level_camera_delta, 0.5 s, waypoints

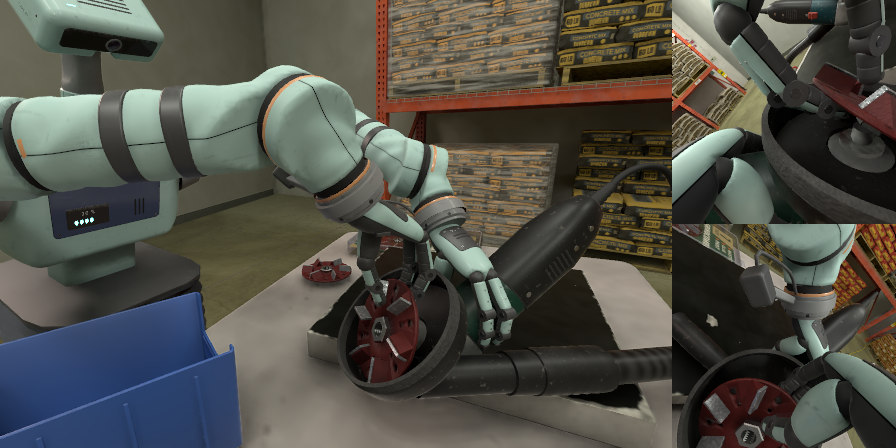R 53 175 334, -3 100 -1, 95 3 32, 12, tips 13 28 104, 18 52 105, 3 52 105. L 142 227 356, 1 99 -10, -46 10 88, 56, tips -1 -6 103, 20 -73 105, 6 -76 105. Camera 1066, -1 27 96, 100 3 0

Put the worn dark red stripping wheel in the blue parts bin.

R498491500500500500488t504530484i498477489m501487494 L499496500499500500485t512455487i498528495m499518497
